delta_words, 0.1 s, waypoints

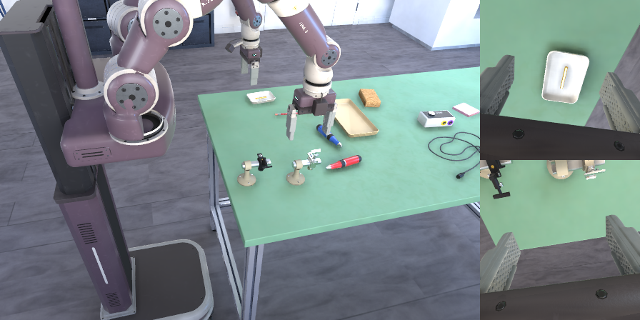R 200 542 777, 1 100 0, 97 -1 25, 94. L 53 638 1289, 1 100 0, -33 0 95, 94. Base. Camera 766, 2 64 77, 100 -3 0

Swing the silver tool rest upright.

done
